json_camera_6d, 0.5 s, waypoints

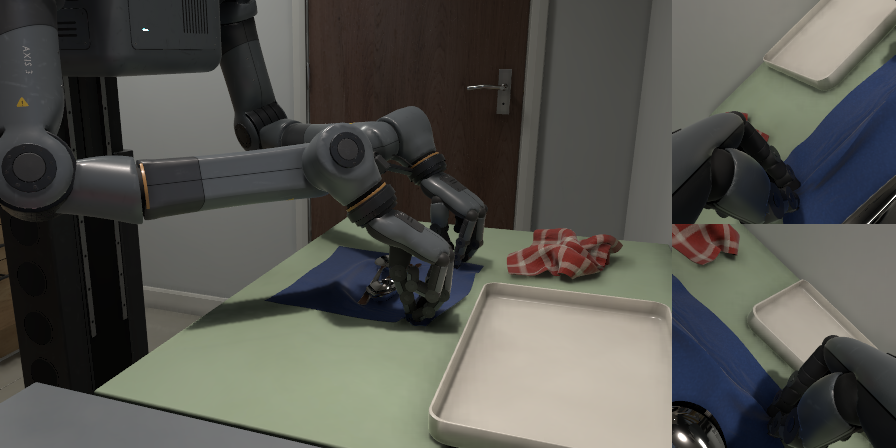R 107 107 818, 0 97 26, 97 6 -21, 0, tips 16 37 124, 24 48 124, 6 47 124, -13 41 59. L 191 54 1015, 1 97 25, -84 -13 53, 0, tips 16 -38 124, 24 -50 125, 6 -46 124, -13 -41 59. Base. Camera 333, 0 -97 -26
{"right": {"position": [0.107, 0.107, 0.818], "rotation": [0.222, -0.250, 0.942, 0.975, 0.057, -0.215], "gripper": 0.000, "thumb": [0.016, 0.037, 0.124], "index": [0.024, 0.048, 0.124], "middle": [0.006, 0.047, 0.124], "ring": [-0.013, 0.041, 0.059]}, "left": {"position": [0.191, 0.054, 1.015], "rotation": [-0.545, 0.214, -0.811, -0.839, -0.129, 0.529], "gripper": 0.000, "thumb": [0.016, -0.038, 0.124], "index": [0.024, -0.050, 0.125], "middle": [0.006, -0.046, 0.124], "ring": [-0.013, -0.041, 0.059]}, "base": [0.000, 0.000, 0.000]}

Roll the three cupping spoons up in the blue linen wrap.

{"right": {"position": [0.101, 0.084, 0.812], "rotation": [0.192, -0.241, 0.951, 0.980, -0.008, -0.200], "gripper": 0.000, "thumb": [0.022, 0.076, 0.103], "index": [0.022, 0.029, 0.114], "middle": [0.006, 0.029, 0.113], "ring": [-0.013, 0.042, 0.056]}, "left": {"position": [0.187, 0.031, 1.012], "rotation": [-0.559, 0.223, -0.799, -0.827, -0.086, 0.555], "gripper": 0.000, "thumb": [0.022, -0.076, 0.103], "index": [0.022, -0.028, 0.114], "middle": [0.006, -0.030, 0.112], "ring": [-0.013, -0.042, 0.056]}, "base": [0.000, 0.000, 0.000]}
